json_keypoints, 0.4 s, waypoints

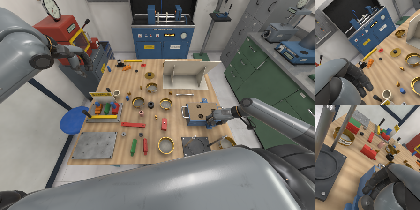R 318 -421 959, 1 0 -100, 40 92 1, 36, tips 17 21 124, 26 73 124, 6 73 124, -13 40 66. L 546 216 1286, 1 0 -100, -97 26 -1, 26, tips 16 -25 124, 25 -68 124, 6 -68 125, -13 -40 67. Base. Head -11 57. Camera 118 -14 1587, 54 -11 -84, -20 -98 0
{"right": {"points": [316.7, -421.1, 1079.5, 306.8, -446.2, 959.3, 329.3, -395.3, 959.7], "thumb": [16.5, 20.8, 123.5], "index": [25.9, 73.2, 124.3], "middle": [5.6, 72.7, 124.4], "ring": [-13.1, 40.1, 66.2]}, "left": {"points": [544.8, 216.2, 1406.3, 523.5, 221.9, 1286.1, 568.3, 210.1, 1286.5], "thumb": [16.4, -25.3, 123.6], "index": [25.5, -68.2, 124.5], "middle": [5.6, -68.0, 124.9], "ring": [-13.1, -40.4, 66.6]}, "base": [0.0, 0.0, 0.000], "head": [-0.197, 0.990]}

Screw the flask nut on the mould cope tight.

{"right": {"points": [316.7, -422.4, 1079.3, 328.2, -446.9, 959.1, 307.1, -394.9, 959.6], "thumb": [16.6, 20.6, 123.6], "index": [25.6, 73.3, 124.3], "middle": [5.6, 73.1, 124.3], "ring": [-13.2, 40.1, 66.4]}, "left": {"points": [545.7, 216.2, 1405.9, 524.2, 221.9, 1285.7, 569.1, 210.0, 1286.1], "thumb": [16.5, -25.2, 123.6], "index": [25.4, -68.3, 124.4], "middle": [5.6, -68.1, 124.9]}, "base": [0.1, 0.0, 0.000], "head": [-0.195, 0.989]}
